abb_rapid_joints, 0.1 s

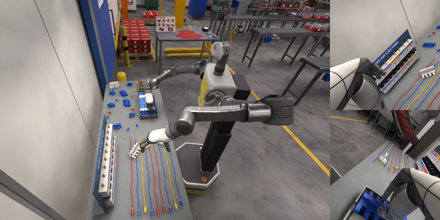R joints 46 44 -52 114 87 -68 -37, 520 -67 91, -1 3 -100, -22 97 3, 6, tips 16 34 134, 17 66 135, 7 48 70, -11 46 62. L joints 49 140 -54 132 114 -36 15, 405 540 403, 0 0 -100, -100 0 0, 104, tips 9 10 133, 25 -112 135, 6 -113 135, -11 -113 131. Torso joints 817. Base. Camera 364 990 1066, 2 -74 -68, -100 -8 5
T_ROB_R: MoveAbsJ [45.9,44.1,-51.6,113.9,87.1,-68.2,-37.5], vmax, fine, tool0;
T_ROB_R: g_MoveTo 6.4;
T_ROB_R: Set_thumb [15.9,34.2,134.1];
T_ROB_R: Set_index [17.0,65.7,135.5];
T_ROB_R: Set_middle [7.4,47.8,70.2];
T_ROB_R: Set_ring [-10.8,45.9,62.3];
T_ROB_L: MoveAbsJ [48.6,140.0,-54.0,132.0,113.7,-35.8,15.2], vmax, fine, tool0;
T_ROB_L: g_MoveTo 103.7;
T_ROB_L: Set_thumb [8.8,10.0,133.1];
T_ROB_L: Set_index [24.9,-112.4,134.8];
T_ROB_L: Set_middle [6.5,-112.6,135.3];
T_ROB_L: Set_ring [-11.3,-113.2,131.3];
Set_torso [817.3];
Set_base [0.0,0.0,0.0];

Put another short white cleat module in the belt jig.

T_ROB_R: MoveAbsJ [46.6,43.6,-51.2,114.9,85.7,-67.6,-33.2], vmax, fine, tool0;
T_ROB_R: g_MoveTo 16.5;
T_ROB_R: Set_thumb [14.9,27.2,134.1];
T_ROB_R: Set_index [16.5,73.4,135.6];
T_ROB_R: Set_middle [6.3,46.8,78.2];
T_ROB_R: Set_ring [-10.8,43.9,69.3];
